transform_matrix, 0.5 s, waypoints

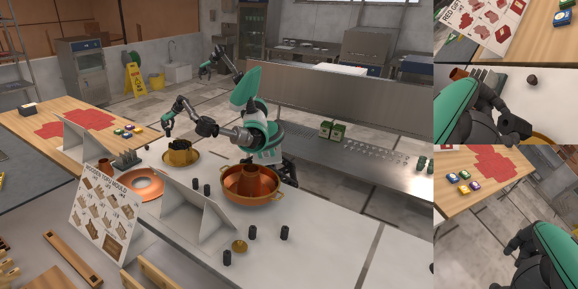R 449 -260 417, 1 0 -100, 97 -25 1, 28, tips 15 17 124, 15 77 125, 7 43 74, -10 40 66, -21 39 60. L 638 80 174, 2 0 -100, -96 -29 -2, 14, tips 15 -26 124, 15 -66 125, 7 -44 63, -10 -41 57, -22 -41 52. Base. Camera 72 1696 981, 13 -87 -48, -99 -15 0
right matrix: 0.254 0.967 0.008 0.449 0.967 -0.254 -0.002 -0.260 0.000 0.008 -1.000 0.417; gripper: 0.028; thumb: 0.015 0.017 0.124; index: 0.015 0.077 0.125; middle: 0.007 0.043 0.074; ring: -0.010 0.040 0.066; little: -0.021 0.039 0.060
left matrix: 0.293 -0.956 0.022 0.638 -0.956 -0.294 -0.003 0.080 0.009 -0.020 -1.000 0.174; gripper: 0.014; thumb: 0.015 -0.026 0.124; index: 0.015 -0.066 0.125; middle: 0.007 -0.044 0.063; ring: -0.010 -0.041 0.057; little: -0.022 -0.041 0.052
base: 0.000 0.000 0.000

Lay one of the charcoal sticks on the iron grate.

right matrix: 0.253 0.967 0.007 0.449 0.967 -0.253 -0.005 -0.259 -0.003 0.008 -1.000 0.417; gripper: 0.029; index: 0.015 0.076 0.125; middle: 0.007 0.044 0.073; ring: -0.010 0.040 0.065; little: -0.021 0.039 0.059
left matrix: 0.490 -0.872 0.009 0.576 -0.872 -0.490 0.008 0.129 -0.003 -0.012 -1.000 0.188; gripper: 0.000; thumb: 0.017 -0.040 0.121; index: 0.017 -0.053 0.121; middle: 0.007 -0.045 0.063; ring: -0.010 -0.044 0.056; little: -0.021 -0.041 0.051
base: 0.000 -0.001 0.000
